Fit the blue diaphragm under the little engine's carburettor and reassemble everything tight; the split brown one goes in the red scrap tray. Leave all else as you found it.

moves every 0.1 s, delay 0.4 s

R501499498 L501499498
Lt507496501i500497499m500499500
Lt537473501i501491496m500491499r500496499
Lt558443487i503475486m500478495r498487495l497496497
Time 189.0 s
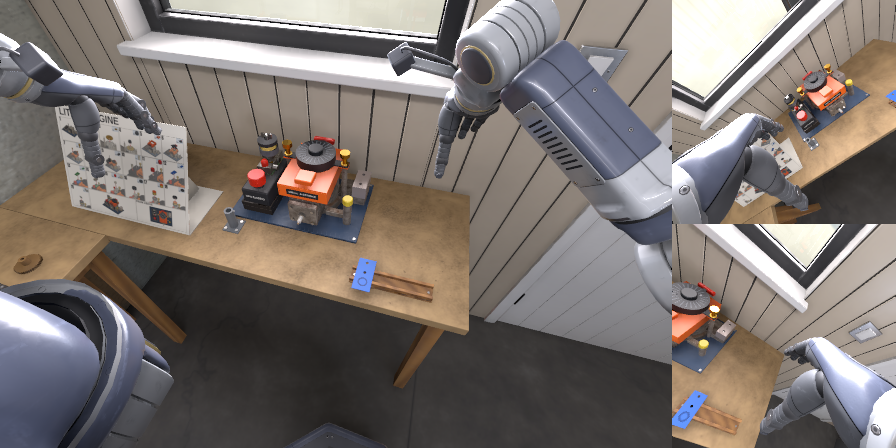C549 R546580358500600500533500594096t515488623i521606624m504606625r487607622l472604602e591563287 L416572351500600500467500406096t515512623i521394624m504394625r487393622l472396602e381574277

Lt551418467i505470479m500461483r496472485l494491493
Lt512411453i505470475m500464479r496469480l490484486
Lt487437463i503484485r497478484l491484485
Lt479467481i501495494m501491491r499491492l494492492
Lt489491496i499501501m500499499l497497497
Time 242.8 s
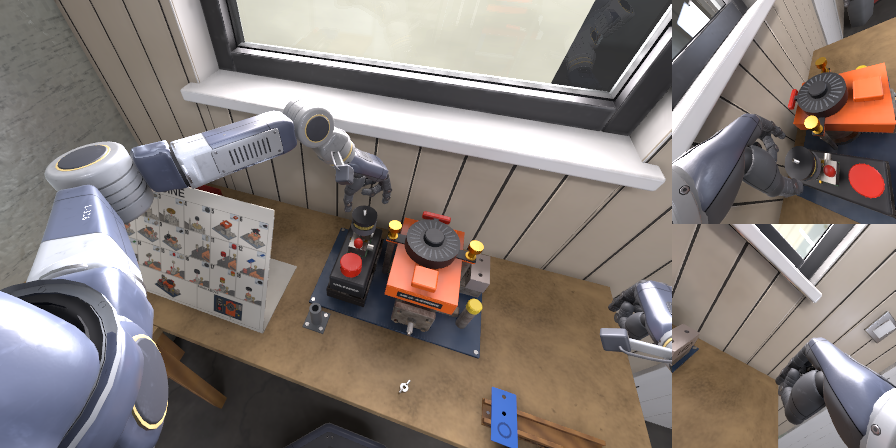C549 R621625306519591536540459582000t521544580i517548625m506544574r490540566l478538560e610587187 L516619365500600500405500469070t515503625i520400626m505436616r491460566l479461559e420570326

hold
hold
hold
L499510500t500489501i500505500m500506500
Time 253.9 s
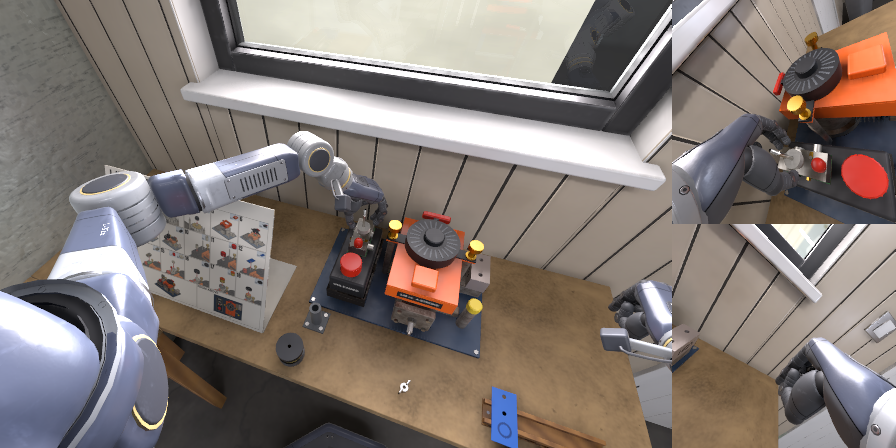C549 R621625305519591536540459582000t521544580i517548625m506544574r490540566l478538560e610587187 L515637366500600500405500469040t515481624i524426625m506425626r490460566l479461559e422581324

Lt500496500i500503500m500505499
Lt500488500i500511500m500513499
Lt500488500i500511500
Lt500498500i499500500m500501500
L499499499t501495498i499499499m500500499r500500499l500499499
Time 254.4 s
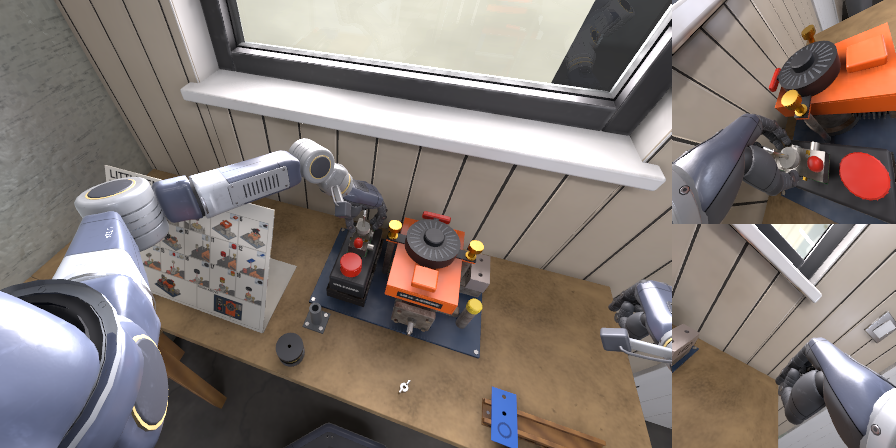C549 R621625306519591536540459582000t521544580i517548625m506544574r490540566l478538560e610587187 L516639366500600500405500469039t515480624i524426625m506426626r490460566l479461559e422582323

Lt501490497i499502499m500502498r500500497l500500497
Lt501488497i500505499m500505498l501500497
Lt501489497i500506499m500506498r500500497l501500497
Lr500500497l501499497
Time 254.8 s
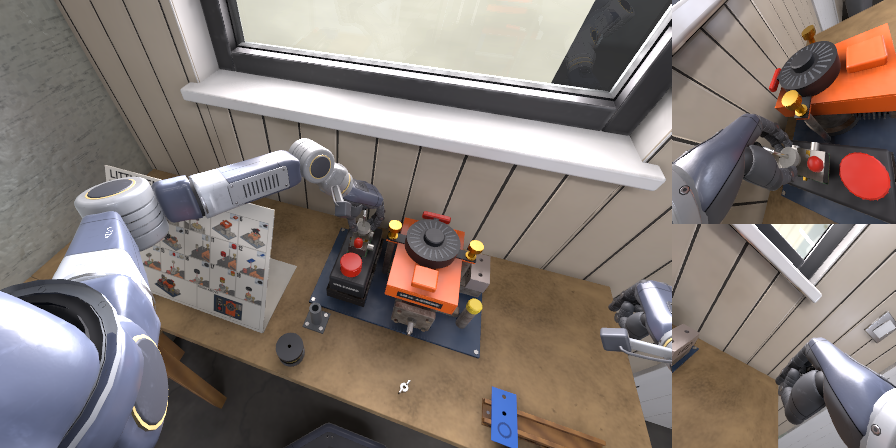C549 R621625306519591536540459582000t521544580i517548625m506544574r490540566l478538560e610587187 L516639366500600500405500469027t515474625i523432625m506433625r490460566l479461559e422582323

Li499506499
Lt501489498r500500497l500500498
Lr500500497l500500498
hold
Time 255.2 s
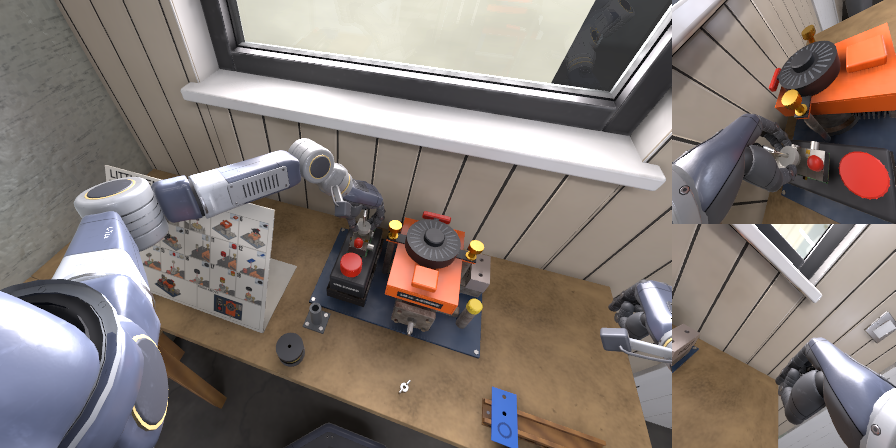C549 R621625306519591536540459582000t521544580i517548625m506544574r490540566l478538560e610587187 L516639366500600500405500469024t515472624i524433625m507434625r490460562l479461555e422582323

L499496499
L499491499t501488497r500499498l500499499
L499485499
L499480499
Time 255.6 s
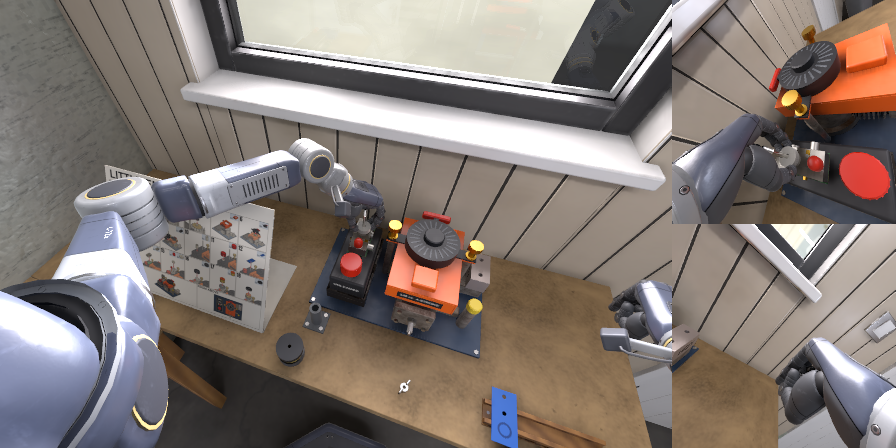C549 R621625306519591536540459582000t521544580i517548625m506544574r490540566l478538560e610587187 L516639366500600500405500469024t515473624i523433625m507435624r491460559l479460553e422582323

L499477499r499499499l500499499
L500476500e499486503
L499475499e500484504
L500475499r500498499e499485503
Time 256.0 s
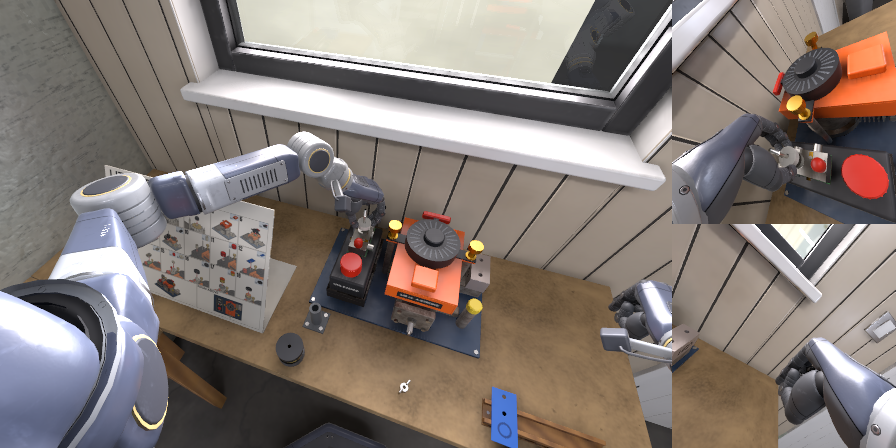C549 R621625306519591536540459582000t521544580i517548625m506544574r490540566l478538560e610587187 L515633366500600500405500469024t515472624i523433625m507435625r491459557l479459552e421580324

L498475494
L496475484
L493477472
L490479460
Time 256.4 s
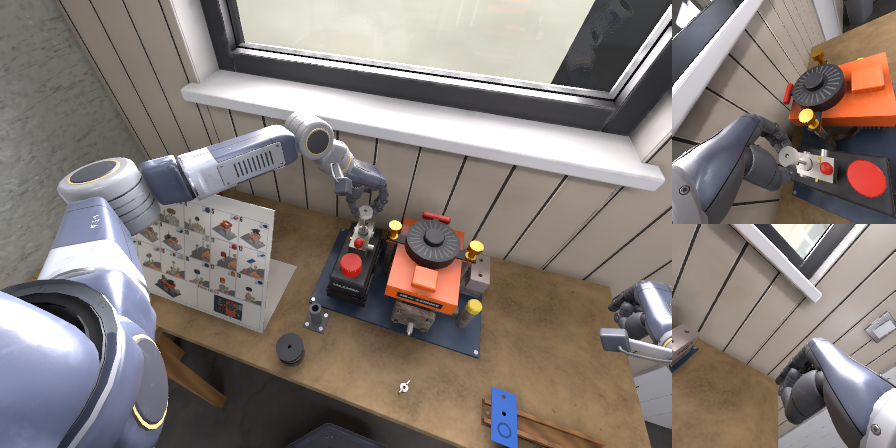C549 R621625306519591536540459582000t521544580i517548625m506544574r490540566l478538560e610587187 L516623366500600500405500469024t515472624i523433625m507435625r490458556l478459551e421574325

L488485452e477489488
L488495449e479493487
L490510452500500500500e483503487
L491526460e485513487
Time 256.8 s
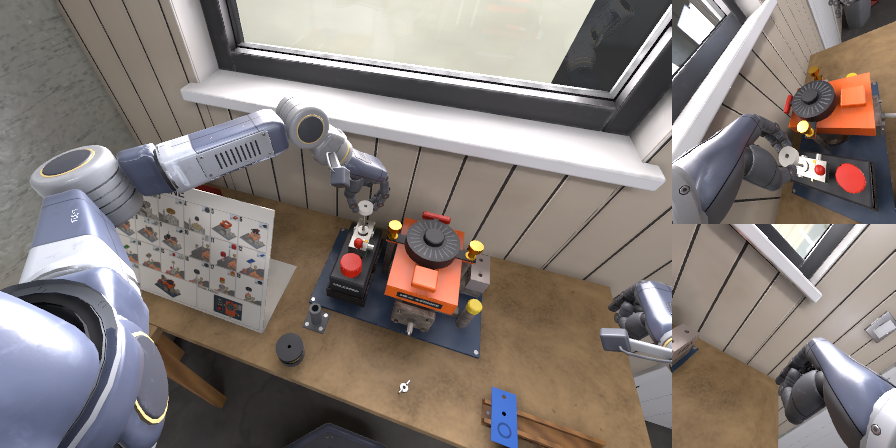C549 R621625305519591536540459582000t521544580i517548625m506544574r490540566l478538560e610587186 L513613354500600500405500469024t515472624i523433625m507435625r490457556l478459551e414569323

L492539468e488521487
L494545473e493525488
L495546475e494527487
L494547475e494530484
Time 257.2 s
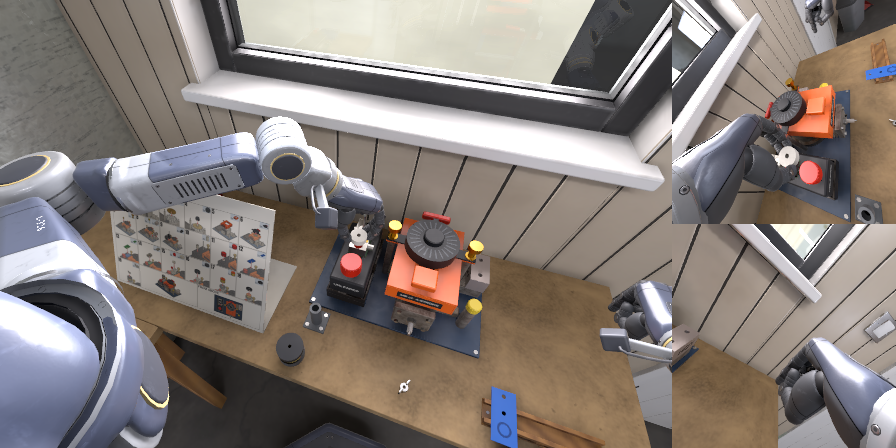C549 R621625306519591536540459582000t521544580i517548625m506544574r490540566l478538560e610587187 L508617335500600501405500469024t515472624i523433625m507435625r490457556l478459551e406570317

L494547475500499500500e495531482
L494546475i499506498m499504499
L495545477
L495545479
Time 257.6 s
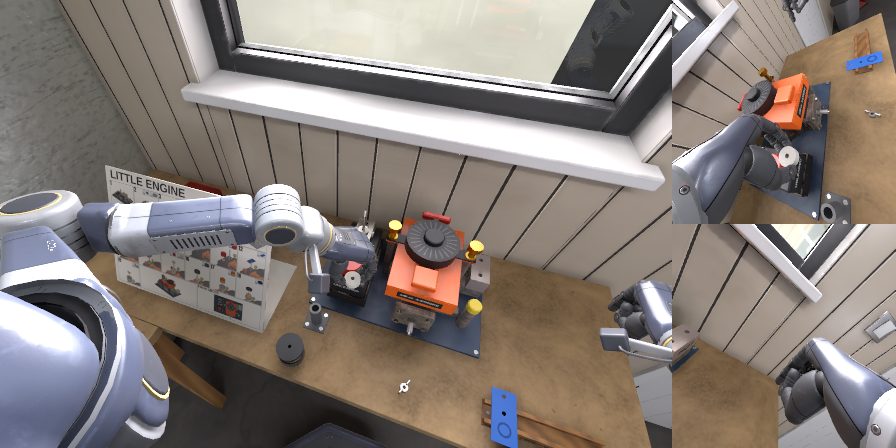C549 R621625306519591536540459582000t521544580i517548625m506544574r490540566l478538560e610587187 L506637324500600500405500469023t515472624i524433625m507435624r490457556l478459551e403582311

L496542484
L497537492
L498529498
L499519500
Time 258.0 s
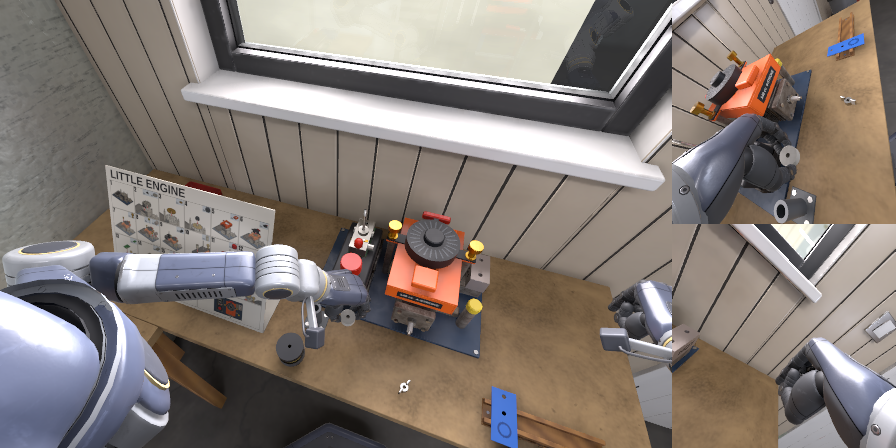C549 R621625306519591536540459582000t521544580i517548625m506544574r490540566l478538560e610587187 L504657314500600500405500468023t515472624i523433625m506436624r490457556l478459551e401595301

L499510500t501491498m501501500
Lt501493498i499505499m501500500
L499502499
Lt501492498i499506499m500503500
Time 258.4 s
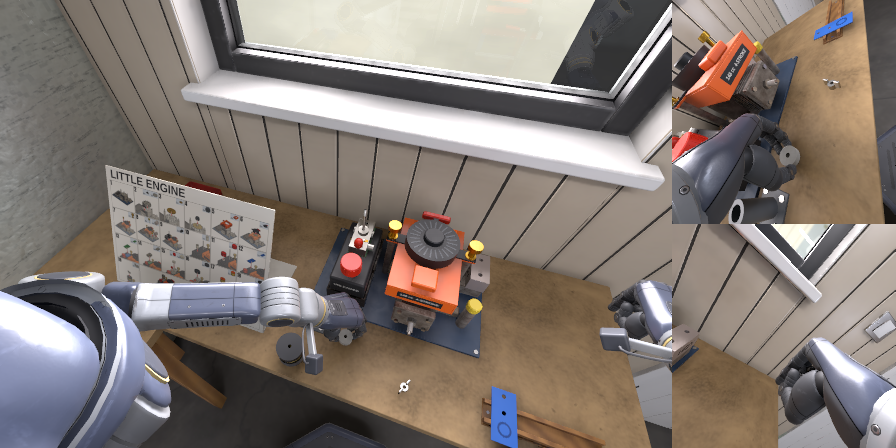C549 R621625306519591536540459582000t521544580i517548625m506544574r490540566l478538560e610587187 L503670312500600500405500469023t515472624i523432625m506436624r490457556l478459551e402601297

Lt502490498i499507499m500504499
L499501500
Lt502489497i499507498
L499500500t501494499i500503499m500501500
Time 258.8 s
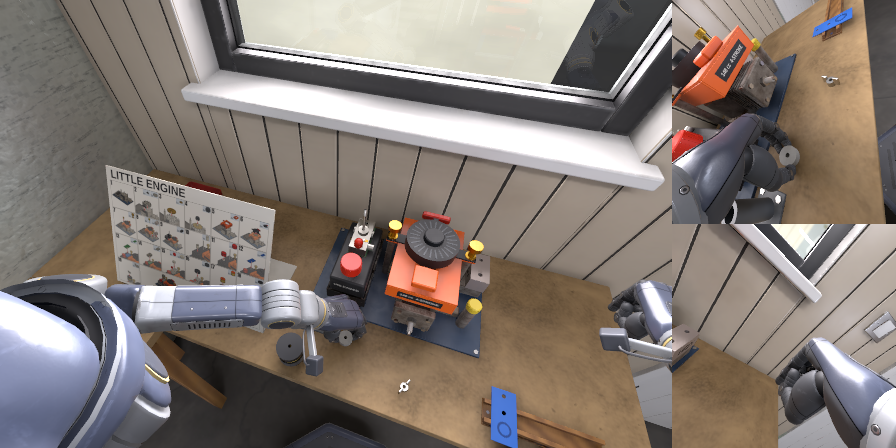C549 R621625306519591536540459582000t521544580i517548625m506544574r490540566l478538560e610587187 L503671312500600500405500469023t514472624i523432625m507435625r490457556l478459551e403601297

Lt500500499i500499500m500499500
Lt500502500i500498500m500498500
Lt500503500i500497500m500497500
Lt500503500i500496500m500496500
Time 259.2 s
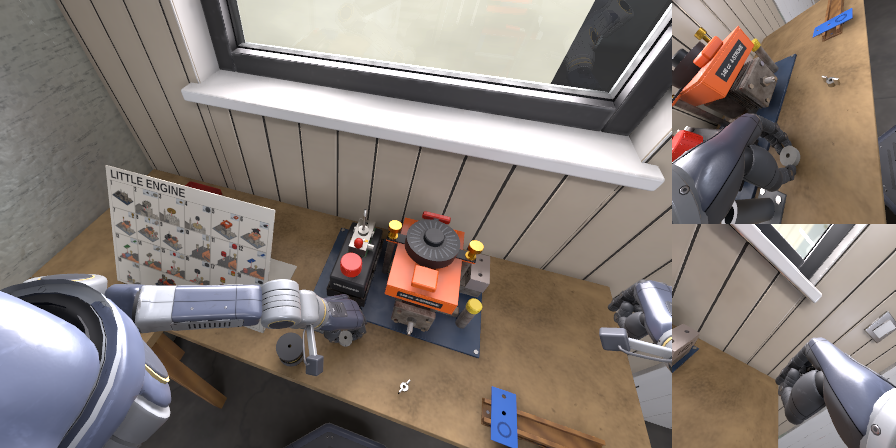C549 R621626306519591536540459582000t521544580i517548625m506544574r490540566l478538560e610587187 L503671312500600500405500469023t515472624i523433625m507436625r490457556l478459551e403601297

Lt500505500i500495500m500494500r500501502l500501501
Lt500506500i500494500r500503503l501503503
Lm500496500r500502506l500502505
Lt501502500i500496500r500501504
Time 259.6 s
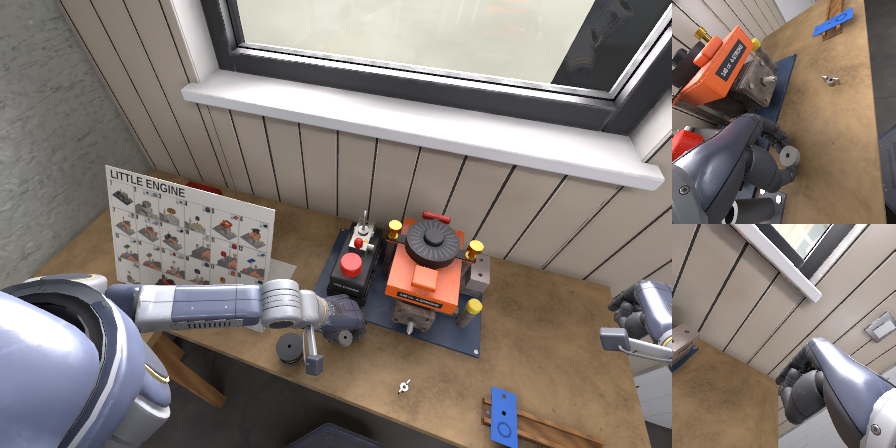C549 R621625306519591536540459582000t521544580i517548625m506544574r490540566l478538560e610587187 L503671312500600500405500469028t515474624i524430625m507433625r490457556l478459551e403601297

Ll500500502
L500497499t500501500i500497500m500498500r500499504l500499503
L500493499
L499487499i500501500
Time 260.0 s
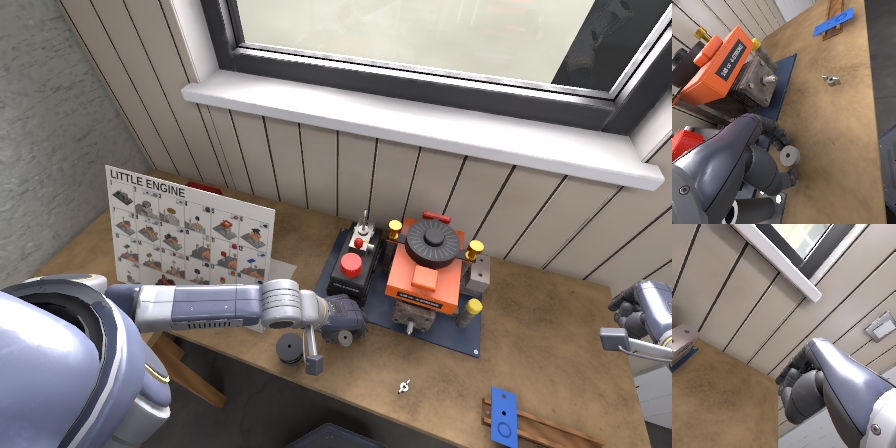C549 R621625306519591536540459582000t521544580i517548625m506544574r490540566l478538560e610587187 L503671312500600500405500468039t515480624i523425625m507428625r490460561l478461555e403601297

L499481499i500503500r500500502l501500501
L500472503r500501501
L501461508499499499500
L502454514498497499500l500501501
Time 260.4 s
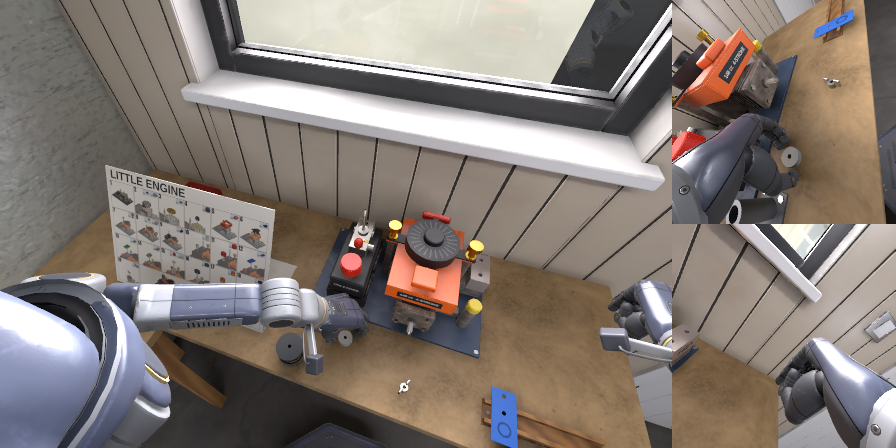C549 R621625306519591536540459582000t521544580i517548625m506544574r490540566l478538560e610587187 L503668312500600500405500469042t515481624i523422625m507426625r490459565l478460558e402600297

L504452520498496499500
L505452523498495499500
L505452524498495499500e504474520
L505453525498495498500e505472519
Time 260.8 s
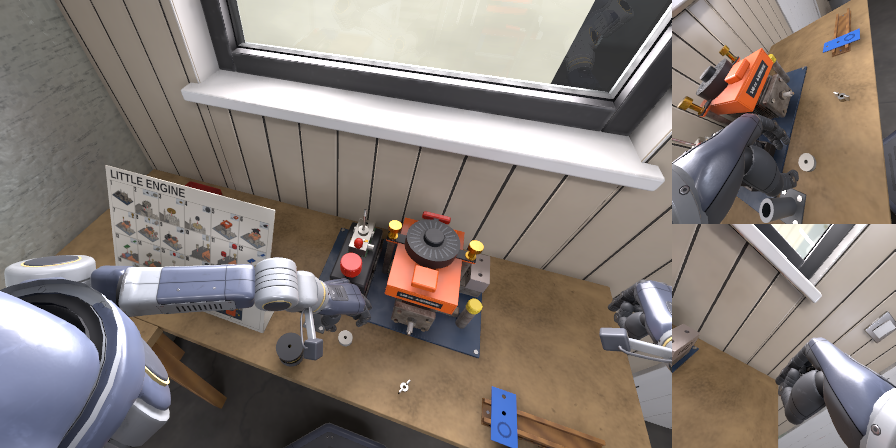C549 R621625306519591536540459582000t521544580i517548625m506544574r490540566l478538560e610587187 L504652316501600499406500466040t515481624i523425625m507426625r490460566l479460559e401593302

L505455527498495498500e506474517
L506458531497494498500e509478516
L507464537496492498500e513482516
L508474543496491498500e515488515
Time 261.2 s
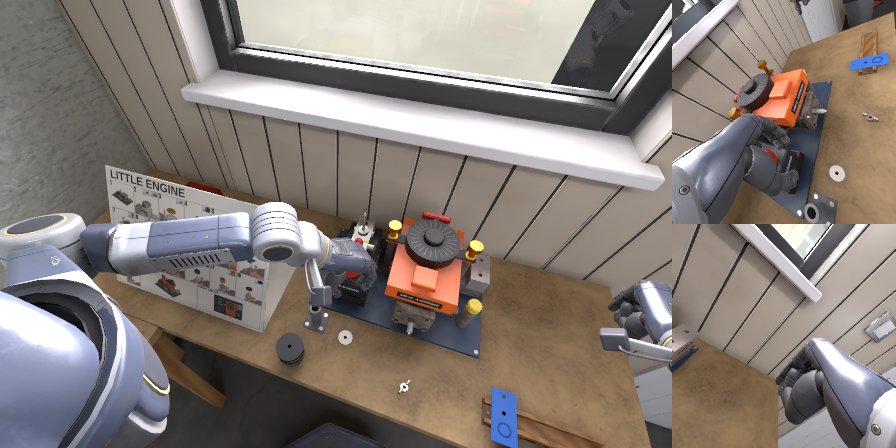C549 R621625306519591536540459582000t521544580i517548625m506544574r490540566l478538560e610587187 L506631326503600496409501459040t515481624i523425625m507426625r490460566l478461559e403582311

L509485548496490497500e519494515
L510496549496490497500e520500514
L509506546496491497500e520505512
L507511538497492498500e517506509
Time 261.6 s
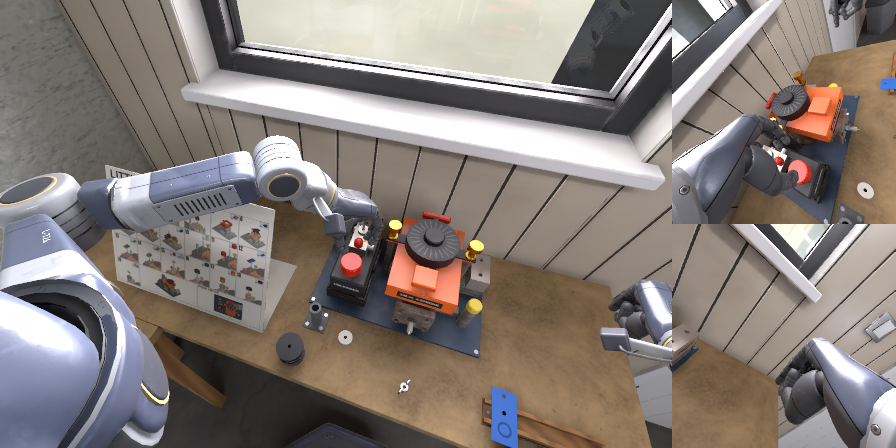C549 R621625306519591536540459582000t521544580i517548625m506544574r490540566l478538560e610587187 L510617340506599492413501451040t515481624i523425625m507426625r490460566l478461559e406575316

L504511527498494498500e513506506
L502507515
L500503506
L500500501501499500500
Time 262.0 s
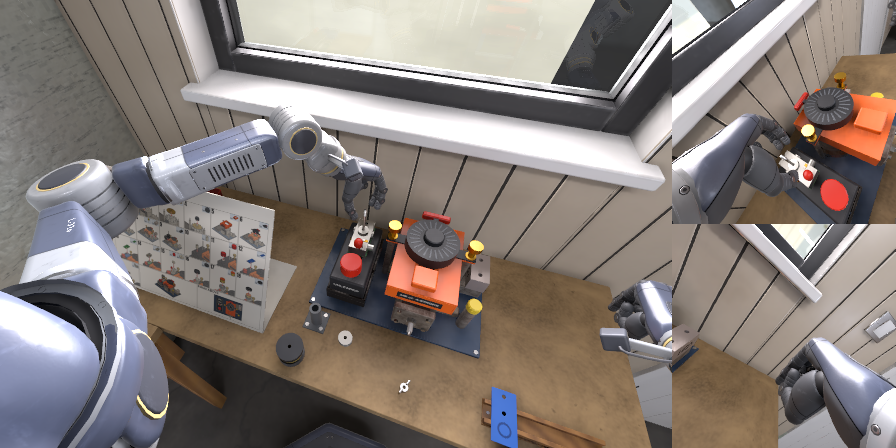C549 R621625306519591536540459582000t521544580i517548625m506544574r490540566l478538560e610587186 L515617362511598485421500438040t515481624i523425625m507426625r490460566l478461559e416574323

hold
hold
hold
Lt500501501i500499501m500501500
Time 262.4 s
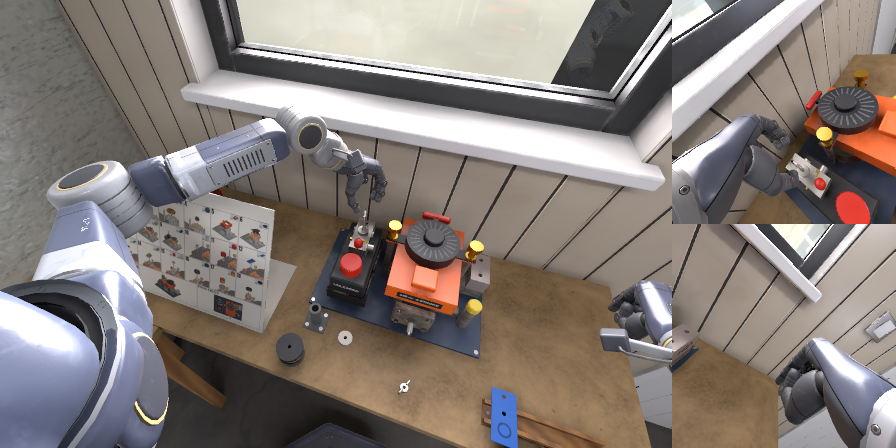C549 R621625305519591536540459582000t521544580i517548625m506544574r490540566l478538560e610587186 L516619366513598485423500436040t515481624i523425625m507426625r490460566l478461559e418576324

Lt500508502i499491502m499509497
Lt500518502i496480502m498522480
Lt500526499i493475499m499529461
Lt501524497i494479496m501520455
Li495489496m501508471
Lm501502490
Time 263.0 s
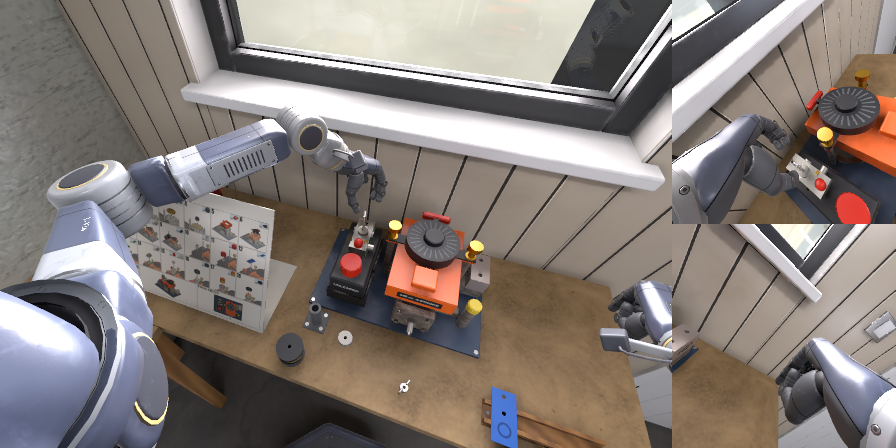C549 R621626306519591536540459582000t521544580i517548625m506544574r490540566l478538560e610587187 L516619366513598485423500436045t515485625i523420627m506431623r490460566l478461559e418576324

Lm500500496
hold
hold
hold
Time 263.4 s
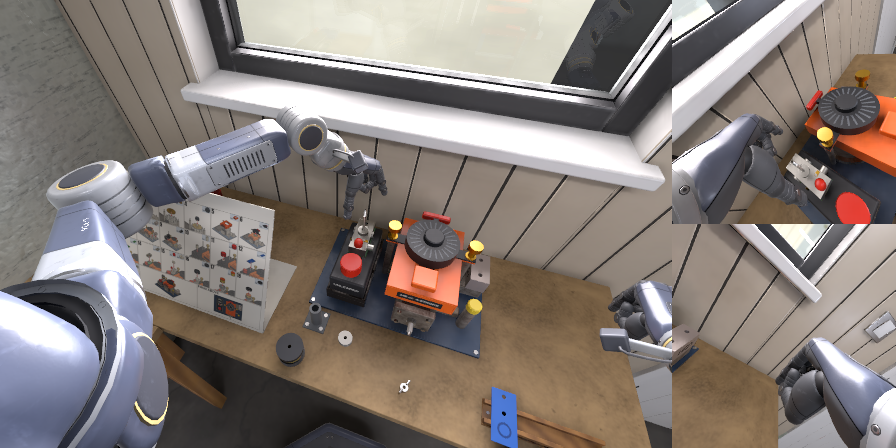C549 R621625306519591536540459582000t521544580i517548625m506544574r490540566l478538560e610587187 L516619366513598485423500436069t515511623i516398625m506456577r490460566l478461559e418576324

hold
L499505498t500495501i500501500
L499511498t500485501i500509500
L499513499t500484499i500510500
L499512499t499486495
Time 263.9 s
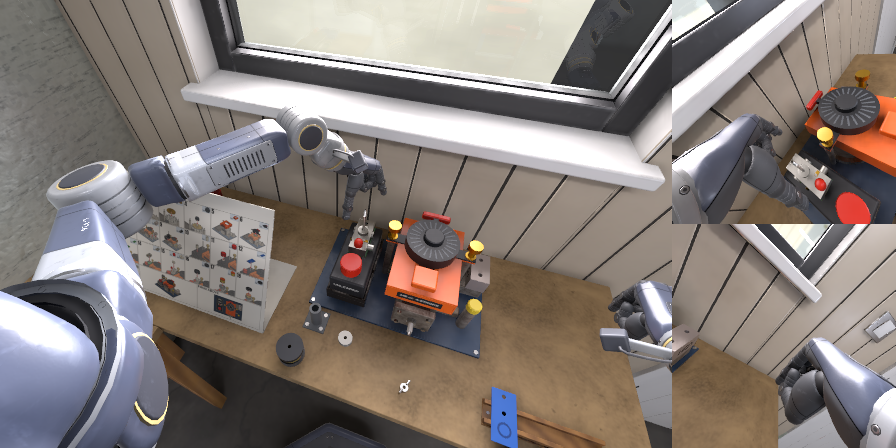C549 R621625306519591536540459582000t521544580i517548625m506544574r490540566l478538560e610587187 L516619366513598485423500436070t515512623i515399625m506456574r490460566l478461559e418576324

L499511499t500489489i500509489
L499510499t500489484i500511483
L499510499t501489487i501510483
L499510499t501489492i502509491
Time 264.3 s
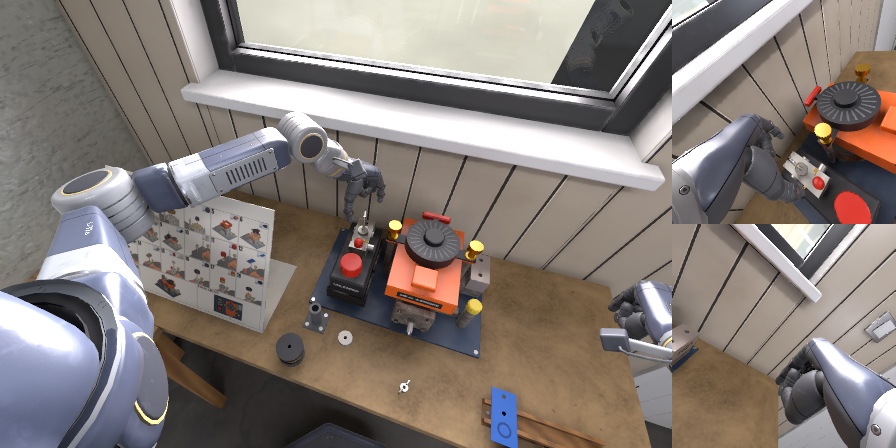C549 R621625306519591536540459582000t521544580i517548625m506544574r490540566l478538560e610587187 L516624366513598485423500436048t516496622i515410626m506456574r490460566l478461559e418579323

L499510499t500497497i501504497
L499510499t500495500i500505500
L500510499t500501500i500501500e500503499
L500510499t500497500i500504499m500500498r500500499l501500499e501502500
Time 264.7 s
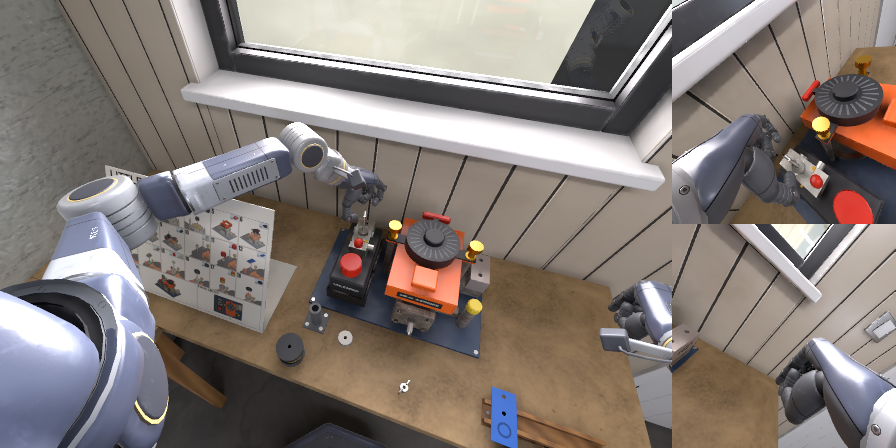C549 R621625306519591536540459582000t521544580i517548625m506544574r490540566l478538560e610587187 L516628366513598485423500436029t516483608i516422609m506456574r490460566l478461559e418581322

L499510499t500501500i500501500m500501500r500500501l501500500
L499510499t500498499i501504499m500500499r500500499l500500499
L499510500t500499500i500501501m500500501r500500501l500500501
L499510500t500498500i500502500r499500500l500499500
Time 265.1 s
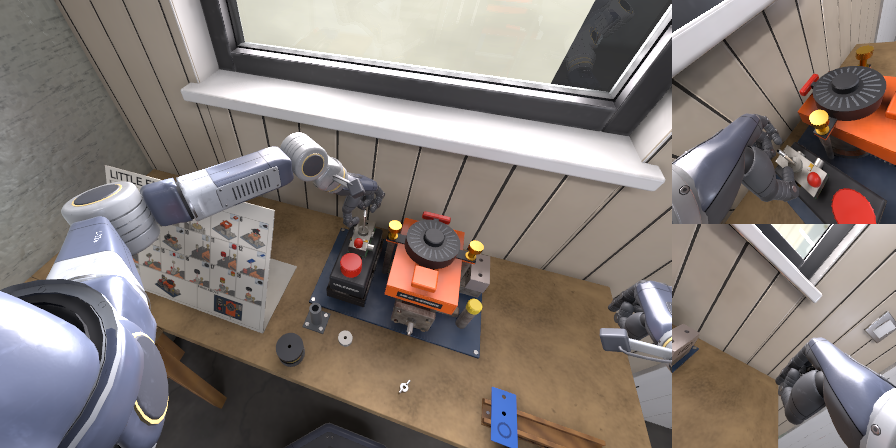C549 R621625306519591536540459582000t521544580i517548625m506544574r490540566l478538560e610587187 L516634366513598485423500436023t516479606i517427607m506456574r490460566l479461559e419583322

L499510499i500499501r500500501l500500501
L500510499i500499500
L500510499
L499510499
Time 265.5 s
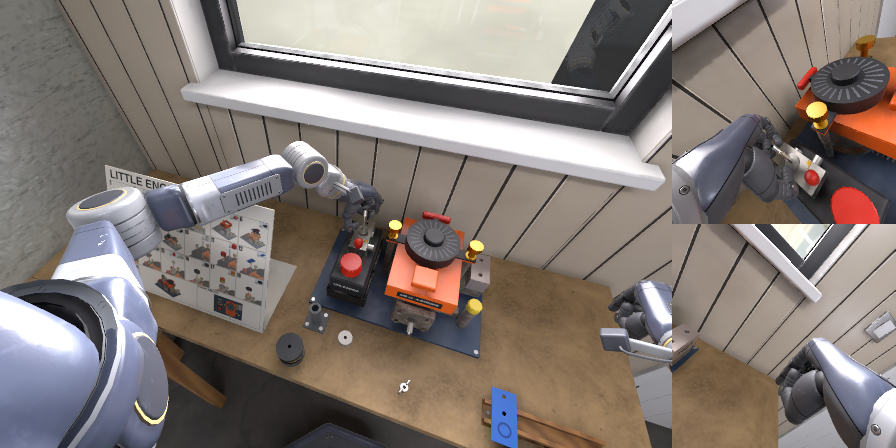C549 R621625306519591536540459582000t521544580i517548625m506544574r490540566l478538560e610587187 L516638366513598485423500436019t516477606i517430608m506456574r490460566l479461559e419586321

L499511499
L499510499
L499506499
hold
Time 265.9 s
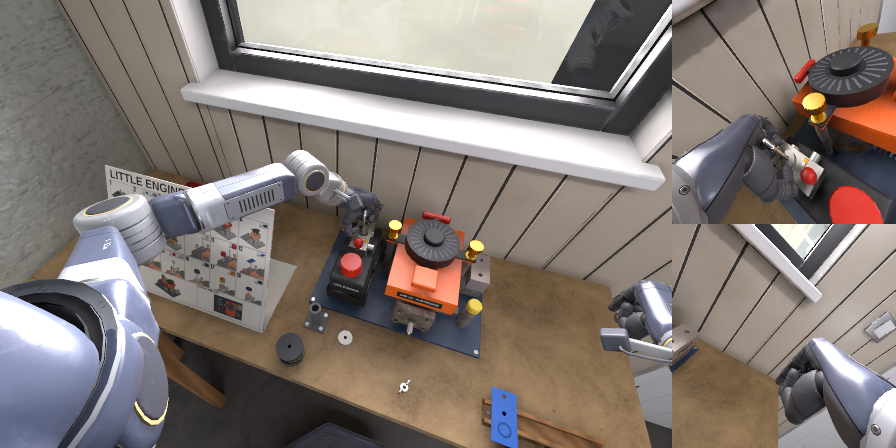C549 R621625306519591536540459582000t521544580i517548625m506544574r490540566l478538560e610587187 L516643366513598485423500436019t516477606i517429608m506456574r490460566l478461560e420588320

hold
Lt501496500i500504500
Lt501491500i501509500
Lt500497499i500503499r500500499l501500499
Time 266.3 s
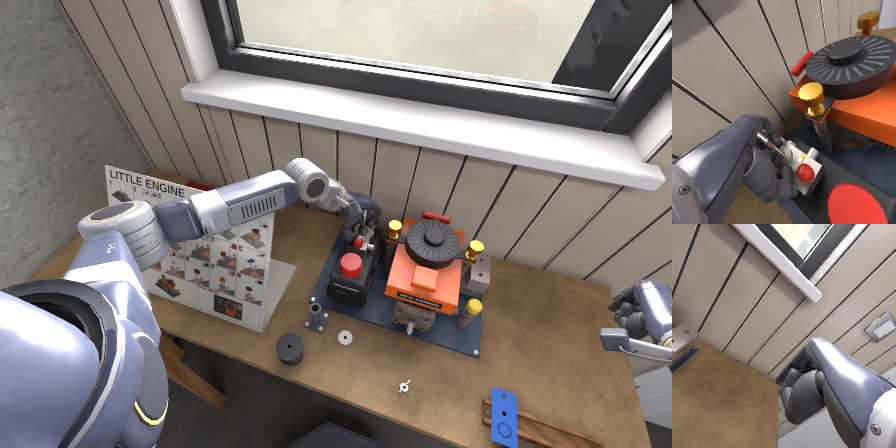C549 R621625306519591536540459582000t521544580i517548625m506544574r490540566l478538560e610587187 L516646366513598485423500436019t516477606i517429608m506456574r490460566l478461560e420590319

Lt501495499i501504498m500500497r500500497l501500498
Lt501494497i501506496l501500497
Lt501493497m500500497r500500497
Lt500492497i501507498m500500497r500500497l501500497
Lt500493498m500500497r500500497
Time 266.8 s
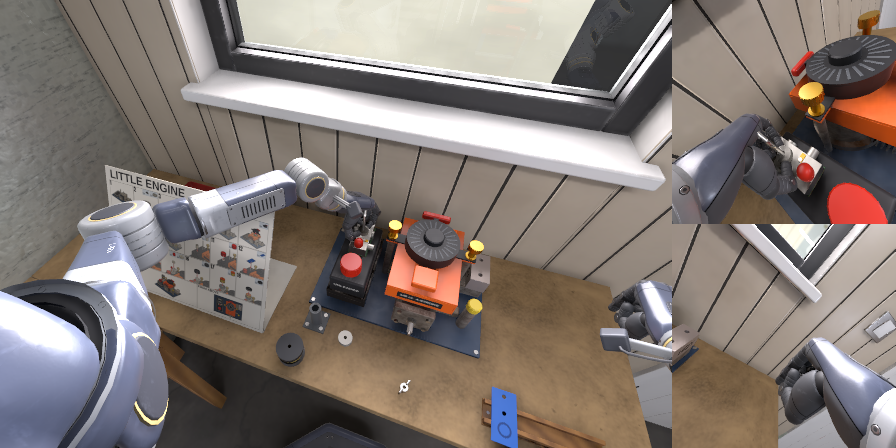C549 R621625306519591536540459582000t521544580i517548625m506544574r490540566l478538560e610587187 L516646366513598485423500436012t517472606i517434607m506456573r490460565l479461559e420590319

Lt500496499i500503500m500500497r500500497l501500498
Lt500497499m500500497r500500497l500500498
Lm500500497l500500498
Lm500500497r500499498l500499498
hold
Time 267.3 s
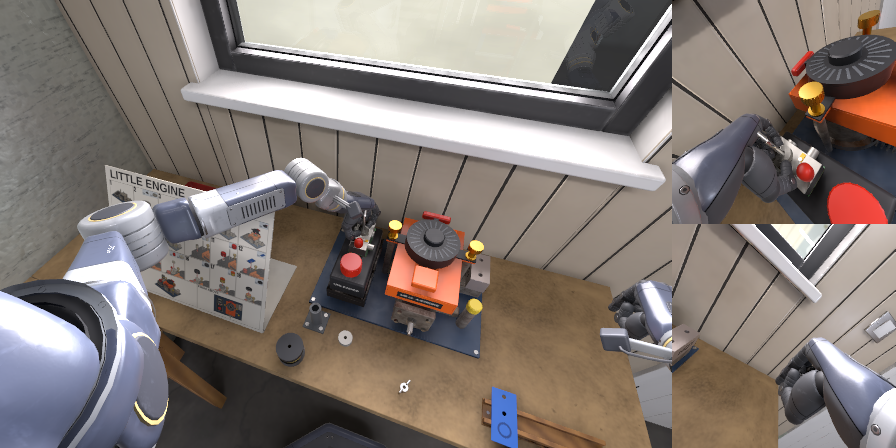C549 R621625306519591536540459582000t521544580i517548625m506544574r490540566l478538560e610587187 L516646366513598485423500436010t517471606i518435607m506456569r490460561l480461555e420590319

Lm500499498r499499499l500499499
hold
Lr499499499l500499499
hold
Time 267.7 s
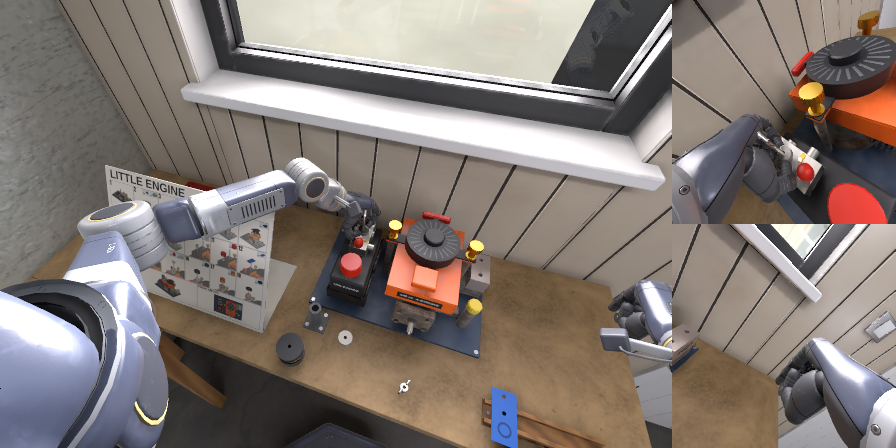C549 R621625306519591536540459582000t521544580i517548625m506544574r490540566l478538560e610587187 L516646366513598485423500436010t517471606i518435607m506456564r490459558l479460552e420590319

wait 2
L500493499e500494503
L500486499e499490504
L500479500t501495498i501505498r500499499l500499500e498489504
L499474500t501494498e498488504
L499471499t501493497i501506497l500499499e498487504
